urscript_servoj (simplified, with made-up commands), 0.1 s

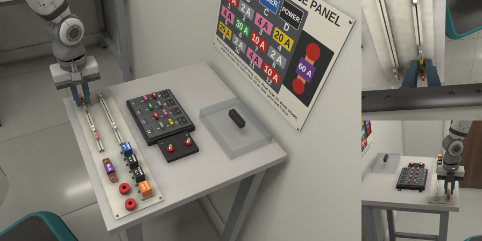R joints -2 27 135 -1 19 112, 428 15 30, 0 0 -100, -95 33 0, 15. Torso joints 485. Camera 153 -598 626, 51 46 -73, 70 -71 5
servoj([-0.0429, 0.4659, 2.3494, -0.0112, 0.3263, 1.9573])
rq_move(221)
set_torso([0.485])

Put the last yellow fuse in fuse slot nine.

servoj([-0.0430, 0.4773, 2.3497, -0.0116, 0.3138, 1.9580])
rq_move(254)
